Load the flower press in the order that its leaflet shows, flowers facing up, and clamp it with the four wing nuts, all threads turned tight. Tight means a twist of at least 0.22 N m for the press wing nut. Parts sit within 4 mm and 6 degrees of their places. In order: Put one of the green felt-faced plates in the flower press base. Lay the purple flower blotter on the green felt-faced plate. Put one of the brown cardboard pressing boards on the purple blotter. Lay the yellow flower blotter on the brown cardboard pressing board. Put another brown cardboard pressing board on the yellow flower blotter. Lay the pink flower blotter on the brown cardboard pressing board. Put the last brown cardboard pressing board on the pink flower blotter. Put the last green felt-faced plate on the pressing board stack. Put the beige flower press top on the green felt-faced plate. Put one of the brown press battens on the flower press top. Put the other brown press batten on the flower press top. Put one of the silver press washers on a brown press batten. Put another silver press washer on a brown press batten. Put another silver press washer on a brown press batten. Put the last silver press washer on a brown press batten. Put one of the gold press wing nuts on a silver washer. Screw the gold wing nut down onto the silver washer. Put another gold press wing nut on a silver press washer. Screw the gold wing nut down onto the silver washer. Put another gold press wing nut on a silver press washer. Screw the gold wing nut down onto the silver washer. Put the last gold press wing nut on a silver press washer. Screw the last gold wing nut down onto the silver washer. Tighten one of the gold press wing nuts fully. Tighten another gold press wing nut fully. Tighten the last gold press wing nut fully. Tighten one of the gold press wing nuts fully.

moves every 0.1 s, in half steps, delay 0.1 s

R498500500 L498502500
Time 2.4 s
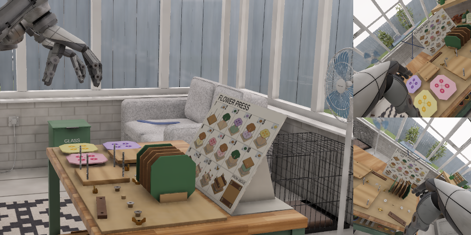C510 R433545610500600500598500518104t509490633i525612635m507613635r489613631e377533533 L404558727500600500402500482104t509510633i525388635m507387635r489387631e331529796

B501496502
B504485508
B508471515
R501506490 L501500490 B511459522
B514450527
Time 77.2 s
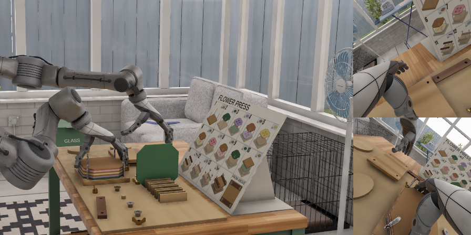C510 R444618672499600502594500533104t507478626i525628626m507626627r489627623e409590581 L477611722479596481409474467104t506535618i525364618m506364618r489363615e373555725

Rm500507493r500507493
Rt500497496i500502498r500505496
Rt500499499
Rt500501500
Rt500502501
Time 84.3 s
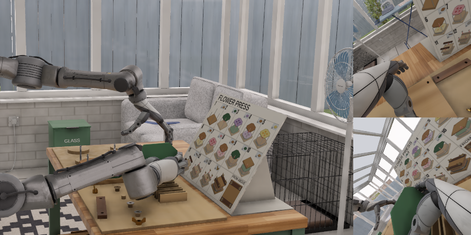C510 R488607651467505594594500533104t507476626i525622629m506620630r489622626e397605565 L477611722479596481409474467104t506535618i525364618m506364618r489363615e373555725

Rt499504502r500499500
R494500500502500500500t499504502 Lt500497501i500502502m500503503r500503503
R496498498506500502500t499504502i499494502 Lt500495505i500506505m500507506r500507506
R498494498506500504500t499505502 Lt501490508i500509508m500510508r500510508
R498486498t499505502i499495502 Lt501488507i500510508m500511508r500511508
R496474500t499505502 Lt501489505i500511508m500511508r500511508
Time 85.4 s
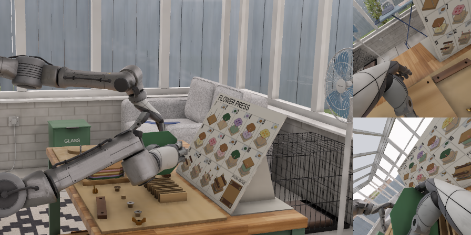C510 R488596651467514593594500533104t507475627i525622629m506620631r489622626e400603561 L477611722479596481409474467104t508517629i525390635m506390635r489390631e373555725

R494478506465500488500t499505502 Lt501491505i500506499m500511501r500510500
R494480508465500488500t499505502 Lt501489503i500503498m500511500r500510500
R492482508463500488500t499505502 Lt502489501i500504499m500505500r500505500
R492482508463500486500t499505502 Lt501491500m500504500r500504500
R493482510465500486500t499505502 Lt501493500i500505500
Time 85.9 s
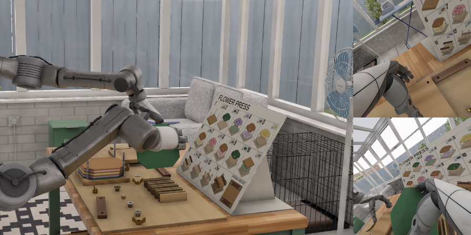C510 R487592652471547583594500533104t507475627i525622629m506620631r489622626e407596558 L477611722479596481409474467083t510502634i525402635m506404635r489403631e373555725

R491482512465500488500t499505502i500497502 Lt501495500i500504500
R485486513465500488500t499505502 Lt501495500
R481488515465500488500t499505502 Lt501495500
R473490519465500488500t499505502 Lt500497500i500502500m500501500
R461494522463498488500t499505502i499496501e520472491 Lt500493500i500504500m500502500
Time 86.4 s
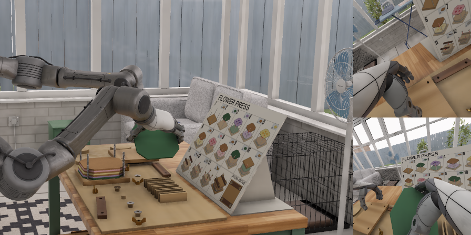C510 R485589654478574564595500532104t507475627i525623629m506620631r489622626e413589561 L477611722479596481409474467072t511494634i525406635m506406635r489405631e373555725

R445502529463498488500t499505502e514480493 Lt500499500i500499500m501500500
R432508533465500488500t499505502r499500500 Li500498500m500499500
R422514540465500488500t499505502m501498501
R418514540463500488500t499505502
R418516542463498488500t499505502
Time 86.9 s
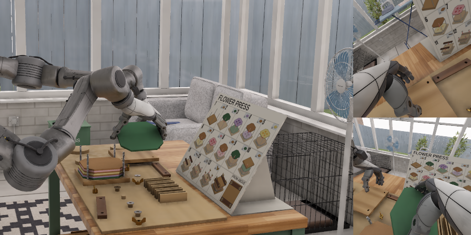C510 R469591661489592537595499532104t507475627i525622629m507620631r488622626e415585569 L477611722479596481409474467070t512492634i525406635m506406635r489405631e373555725

R418516542463498490500t499505502r501500500
R418518542465498490500t499505502m500499500
R418524540465500490500t499505502
R430534534472500491500t499505502r500499500
R449546527482498495500t499505502
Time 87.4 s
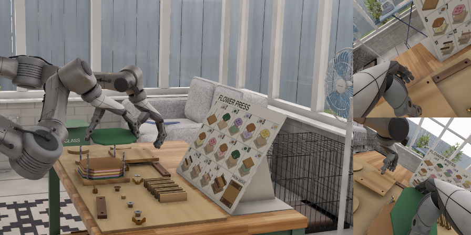C510 R448596670500600506595498532104t507475627i525622629m507620631r489623626e413583584 L477611722479596481409474467070t512492634i525406635m506406635r489405631e373555725

R471544513490498499500t499505502
R488524505t499505502m499499500
Rt499505502
Rt499505502
Rt499505502
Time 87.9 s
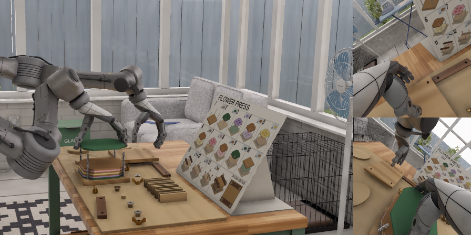C510 R443603672501600499595499532104t507475627i525622629m506620631r489622626e411585586 L477611722479596481409474467070t512492634i525406635m506406635r489405631e373555725

Rt499505502
Rt498505502
R498502504t498505502
Rt498505502e510500467
Rt498505502
Rt498505502
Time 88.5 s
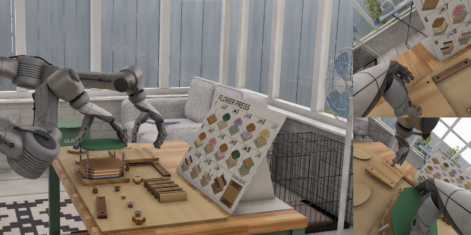C510 R443603672501600499595499533104t507475627i525622629m506620631r489622626e412585586 L477611722479596481409474467070t512492634i525406635m506406635r489405631e373555725

Rt498505502r500499501
R498504502t498505502
R498512500t499503501i500496502r500501500
R498520500500500502500t499501500r500499500
R500528502t500496498i501500501m500499502r500497502
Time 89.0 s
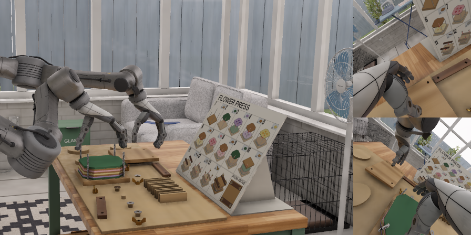C510 R443604672501600499595499533104t507480629i524618631m506619631r489622626e411586585 L477611722479596481409474467070t512492634i525406635m506406635r489405631e373555725

R498534502t500499498i501500501
R498542502t501504500
R496548502t500503501i500499500r500499501
R498540502t499501501i500497501m500498500
R498498502t499504501i499491504m500492503r500492503 L496500500
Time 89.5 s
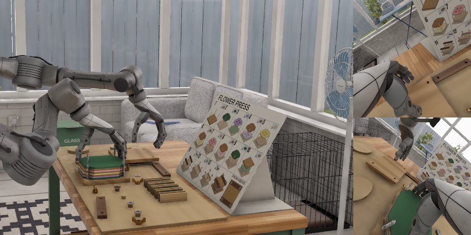C510 R444613672501600500595499533104t508480628i525619631m506621632r489619629e409590584 L477611722479596481409474467070t512492634i525406635m506406635r489405631e373555725

Rt500507501r500497501
R496496502500500500500t500507502i499492503m500493502
Rt499504501i500494502m500494501r499500500
Rt499503501i500494502r500499500
Rt499502500r500499500
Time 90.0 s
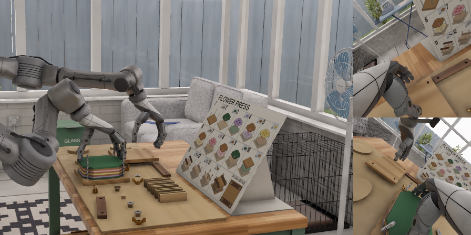C510 R444612672501600500595499533104t508486630i525614634m506615634r488616630e409589584 L477611722479596481409474467070t512492634i525406635m506406635r489405631e373555725

Rt499497500i500500499m500500499r500505498
Rt498486496i500513493m500510494r500512493
Rt498481490i500521486m500521487r500514490
Rt498484489i500522484m500516489r500515488
Rm500511492
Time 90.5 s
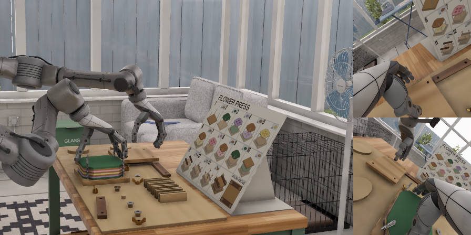C510 R443612672501600500595499533104t506470623i525627627m506628626r489628621e409589584 L477611722479596481409474467070t512492634i525406635m506406635r489405631e373555725

Rm500506495r500507495
Rt500499499
hold
hold
hold
hold
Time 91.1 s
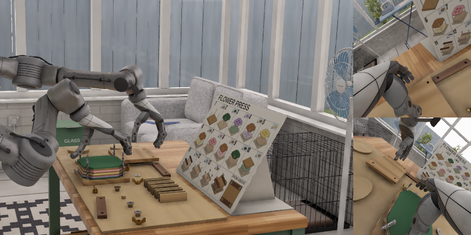C510 R443612672501600500595499533104t506465618i525636618m506637619r488637615e409589584 L477611722479596481409474467070t512492634i525406635m506406635r489405631e373555725

R498484502
R498464502
R498446502
R498436504
R498442504e523476481
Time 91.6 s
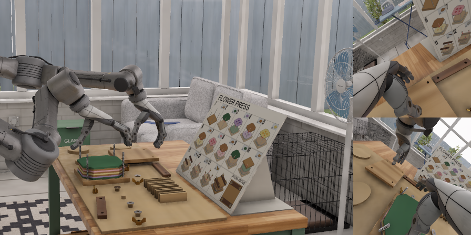C510 R443601672501600500595499532104t506465618i525636618m506637619r488637615e411585586 L477611722479596481409474467070t512492634i525406635m506406635r489405631e373555725

R498458502
R498480502
hold
R498502502
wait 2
Rt502514508i501503498m500502500
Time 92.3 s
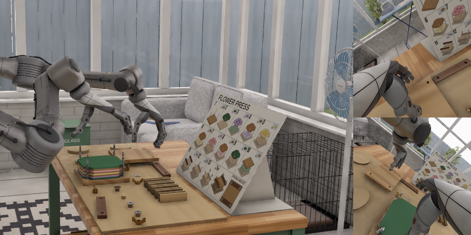C510 R443595672501600500595499533104t506465618i525636618m506637619r488637615e413582588 L477611722479596481409474467070t512492634i525406635m506406635r489405631e373555725

Rt506549519i502510494m500507501r499504499
Rt514592512i503513492m499516499r497507498
Rt520615482i503512491m499521495r494514494
Rt518591466m499517493r494513494
Rt510547472i501505495r496508496
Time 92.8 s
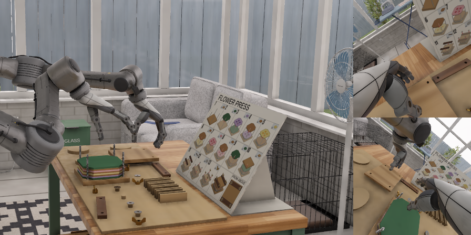C510 R443596672501600500595499533054t526586618i528651608m505660614r483652609e413582588 L477611722479596481409474467070t512492634i525406635m506406635r489405631e373555725

Ri500503498
Rt500500499i496490511m499495506
Rt498489498i490458529m498453524r501475517
Rt496471493i490424531m500403507r504426519
Rt494455484i494420517m502398466r507397483
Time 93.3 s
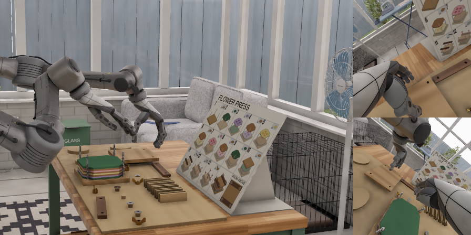C510 R443596672501600500595499533005t528590604i519613634m504610636r483622627e413582588 L477611722479596481409474467070t512492634i525406635m506406635r489405631e373555725

Rt495459484i499443502m503437445r506421446
Rt498478487i502471497r504466448
Rt499492492i501490498
Rt500497497i501493498r500500494
R498502506t500498497m500500499r500500498
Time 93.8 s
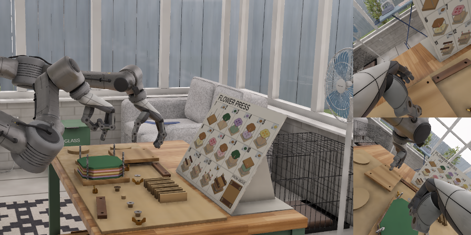C510 R443596672501600500595499533000t523549588i518557636m507547581r489543572e413582588 L477611722479596481409474467070t512492634i525406635m506406635r489405631e373555725

R497502524504494494500t500499499 L494502500
R496502544507488488500
R495502560511482481500
R496506572513478479500
R498516578513478477500 L496502500
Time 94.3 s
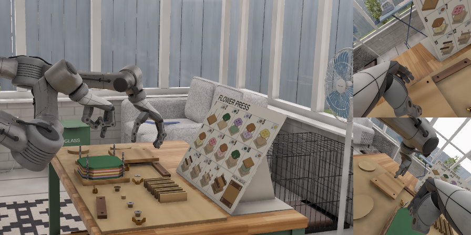C510 R444596684512599507589486544000t523548587i519552635m507547580r489543571e412582591 L477611722479596481409474467070t512492634i525406635m506406635r489405631e372555726

R498526580515480477500e499510484
R496540576515480479500
R498552570513480481500
R497560566513482483500
R497562560511486485500
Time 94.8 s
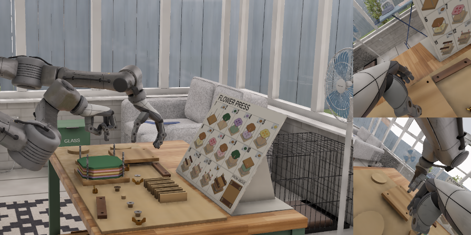C510 R444606704528594521576466556000t523548587i519552635m507547580r489543571e408585597 L477611722479596481409474467070t512492634i525406635m506406635r489405631e372555726

R496554546509488490500
R498540532508492492500
R497522518
hold
hold
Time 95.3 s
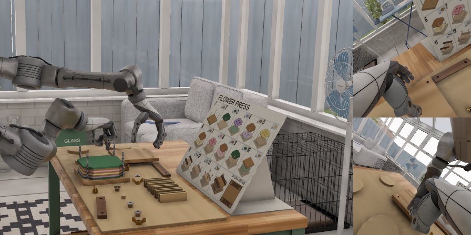C510 R444614712532591526570459558000t523548587i519552635m507547580r489543571e403588600 L477611722479596481409474467070t512492634i525406635m506406635r489405631e372555726

hold
R502518504 L496520500
R504536504e506512470 L494536500
R502540504e504514468 L492542500
R502534504e502514470 L494536498
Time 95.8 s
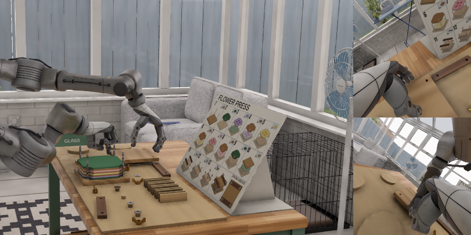C510 R445620712532591527570458558000t523548587i519552635m507547580r489543571e402589600 L476617722479596481409474467070t512492634i525406635m506406635r489405631e372558725

R504522504e507508472 L492522498
R506508506e513502473 L490506499500500498500
R508502506502500498500e515500473 L490500499
R506500506e515500473 L490502499
R504502504500500500500e513502473
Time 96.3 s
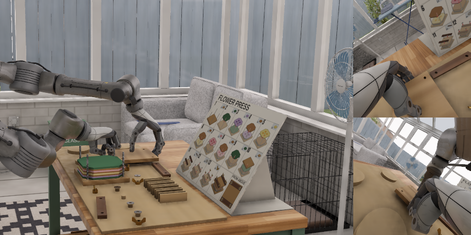C510 R447622713532591528570457558000t523548587i519549634m507547580r489543571e402589600 L475619721480596482409475467071t512492634i525405635m506404635r489405631e370560726

L494502500i500501500
Li500502500m500502500r500501500
Ri499504502 Lm501503500
R500500502i499505502 L494500500r500502500
R500490502 L494490500m500504500
R500476502i499506502 L494478502i500503500
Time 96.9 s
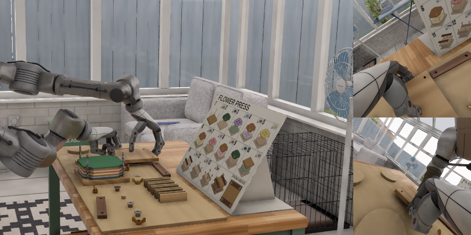C510 R447622713532591527570458558000t523548587i519548633m507547580r489543571e402589600 L475619721480596482409475467072t512492634i525405635m507404635r489405631e370560727

R500460504i498507502 L496460502
R502446504i498508502 L496446502m500504499
R502434506e535472474 L496432502
R500426504i498507502e539468474 L496424502
R498428494 L492428492i499503500m500505499r500502501
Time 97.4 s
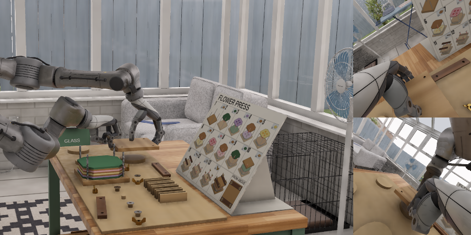C510 R447608713532591528570458558000t522547587i519548633m507547580r489543571e407583601 L475605722480596482409475467071t512492634i525405635m507405635r489405631e370553730

R493436482i498508502 L487436479m500505500
R484458461 L478460459
R477484439 L471484439i500503501
R474500429500498500500e521524403 L466500430e511504485
R474502427i498509503e519522401 L466502428r499502499
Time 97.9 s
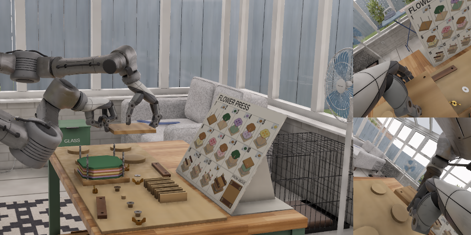C510 R443597703532590528569457558000t522547587i519548633m507547580r489543571e411584590 L471594712481596482409475467071t512492634i525406636m507405635r489405632e367552734

R472504429e513522403 L466504428i500504500
R473504431i498510503e509520405 L466504428
R473504431i497513504 L466504428498498502500r500502500
R472504429 L468504427m500505500
R474504427498500500500i497514504 L466504428
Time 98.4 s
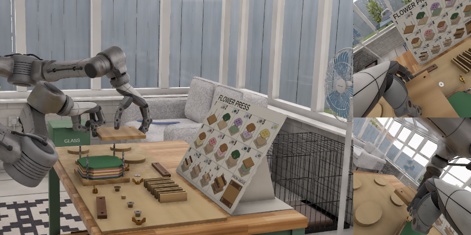C510 R435597683532590529569457558000t522547587i519548633m507547580r489543571e411590573 L463594692481596482409475466071t512492634i525406636m507405635r488405631e366556733

R474502429i497514504 L466504428
R474502429e499506398 L466504428m500506499r501502500
R475504431498500500500 L466506428498500502500
R479512443i497514504 L471512439i500505499
R484518459i497515504 L478518455m500507499
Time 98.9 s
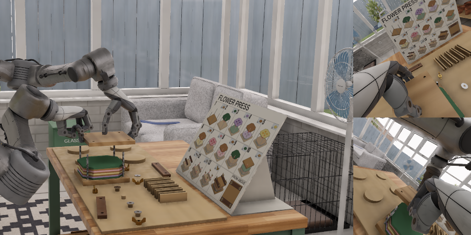C510 R428598664532590529568457559000t523548587i519549634m507547580r489543571e409594557 L456594673481596482409475465071t512492634i525405636m507405635r489405631e368560729

R491514480i497515504 L485514475
R500508496498500500500i497514504 Li499505500
Lr500503500
L494504500m499507500
Ri497515504
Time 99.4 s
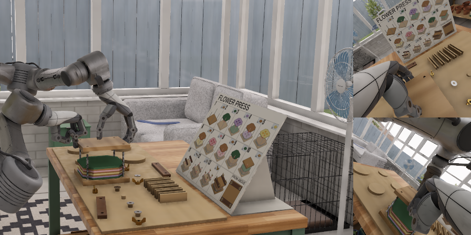C510 R426600660532591528568458559000t523548587i519549634m507547580r489543571e408595554 L454596669481596481410475465071t512492634i525405635m507405635r489405631e368561728

L494504498500500502500i500506501m499508500
R502504502504500502500 L494508498504500504500
R502508502506502504500i497516504 L494510496506500504500
R502510502 L496512496504500504500m500508499
R502512502502500502500i497518504 L496514496
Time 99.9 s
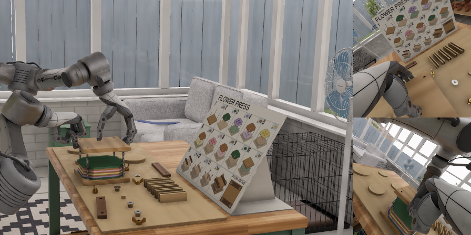C510 R426601660530590530570457558000t523548587i519550634m507547580r489543571e406596553 L454597669479597484410475465071t512492634i525405636m506405636r489405631e370561727

R502514504i497518504 L494514498
R502512504 L492514500m500509499
R502514504i497518504 L492514500i499507500
R504518502 L494518498
R504524502e492500452 L494526498
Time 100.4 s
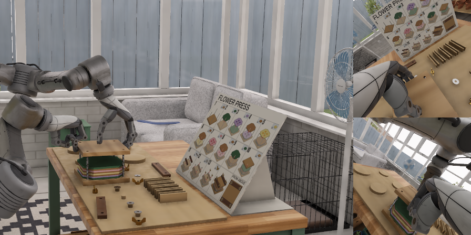C510 R426604660529590531570458558000t523548587i519551634m507547580r489543571e404598551 L454600669479596485410474464071t512492634i525406636m506405635r489405631e369563726

R502530504i496519504e490500452 L494534498r500503500
R502534504e486504453 L492536498
R504532502e486504453 L492534498
R504524502e490502454 L494526498
R504516502e494498458 L494518498i500507500
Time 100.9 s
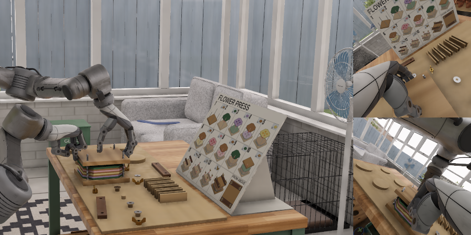C510 R426611660529591531570458558000t523548587i519551634m507547580r489543571e402600549 L454608669478596485410474464071t512492634i525406635m506405635r489405631e368566726

R504510504e496496460 L492512498m500509499
Ri496519504e498494462
Lm500509499
hold
R500500502498502498500 L494504500498500502500t500497500i500503500m500504500r500501500
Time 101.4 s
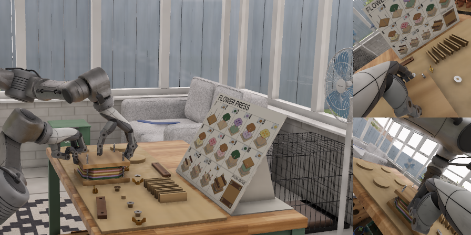C510 R426612660529590531569457558000t523548587i519551634m507547580r489543571e401600549 L454609669479597485410475464070t512492634i525406635m507406635r489405631e368567726

R492486500496502496500 L500496504494502500500t501494500i500501500m500501500
R492474490492504496500i496519504 L506482506492502498500t501491500i500501500r500501500
R508474464490510504500i497515502 L506454506494500498500t502490500i499500500m500501500r500501500e531466478
R529478434491516512500i498508501e514466423 L501430510498502498500t502489500i499500500m499500500r500499500
R544488414491522516500e509462405 L489424521500508496500t502490500i500499500m500499500r500499500
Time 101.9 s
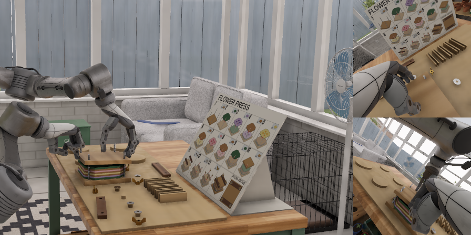C510 R426608654529592525573462556000t523548587i517565637m507547580r489543571e404597547 L456602670480596481409475466060t513482634i525406635m507406635r489406631e368562728

R545496408489524519500i501492499e503464402 L478438537500516496500t500498500i500505500m500503500r500501500
R545498408489524521500i502486497e499464402 L467468562500524494500t499504500i501500500m500501500r500501500
R546498410489524521500i502487497e497460400 L462498578502532492500t500501500i500503500m500503500r500504500
R547500408489526519500i501492498e495456402 L460512582502534492500i500505500m500506500r500507500
R547500406487526519500 L460514582502534492500i500509500m500509500r500509500
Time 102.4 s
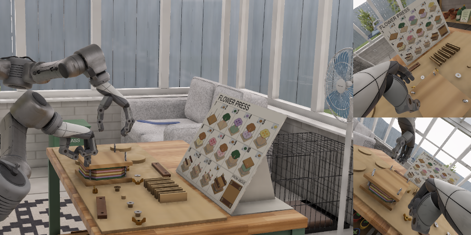C510 R439606628516598512589480541000t523548587i518555635m507547580r489543571e406589530 L449592684483598487403481486054t514479634i525409635m506408635r489408631e356558743

R547500406487524519500i500497499 L460514580502534492500t500498500i500510500m500511500r500510500
R546498412489522519500i500498500 L458514580502534492500i500510500m500511500r500511500
R538498426491520514500 L458514582500534492500t500498500i500505500m500505500r500505500
R525500447493514510500 L460514582500532492500t500498500i500505500m500504500r500504500
R513502473496508506500 L460512582501532490500t500495499i500504499m500502499r500502500
